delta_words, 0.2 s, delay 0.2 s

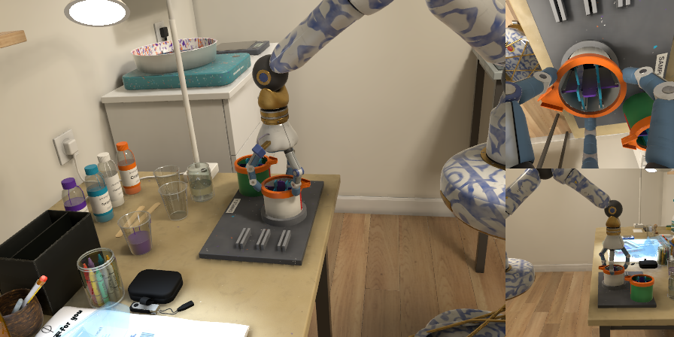R 13 467 939, 0 100 0, -55 0 84, 85, tips 0 -51 146, 44 26 146, -41 25 146. Camera 566, -5 41 91, 99 11 0

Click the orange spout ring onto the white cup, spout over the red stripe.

R down 16 tipaway 0 close 15t500548482i443466465m555467465
